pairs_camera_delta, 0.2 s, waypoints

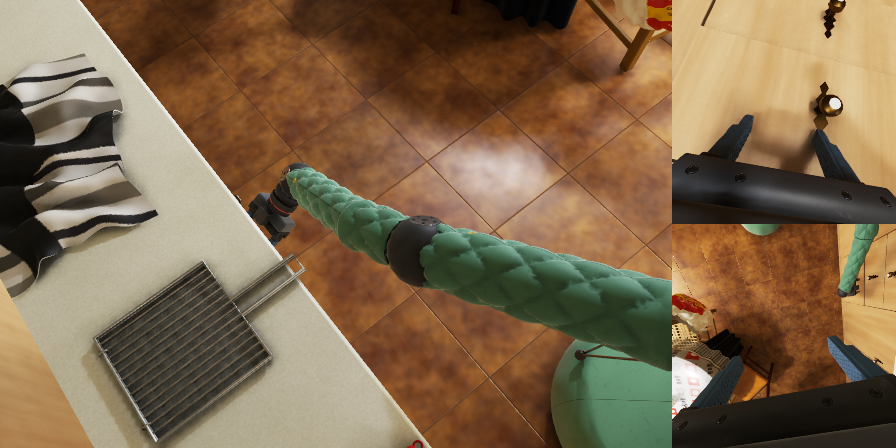R 224 -646 774, 7 40 91, -79 58 -20, 110. L -211 47 1505, -60 70 38, 61 71 -36, 78. Camera 1485, -6 -40 -91

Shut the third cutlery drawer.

R: position x=+0 y=+0 z=+0 rotation rx=+0.0 ry=-0.1 rz=+0.0 | L: position x=-4 y=+3 z=-1 rotation rx=+0.0 ry=-0.2 rz=+0.1 grip=+1
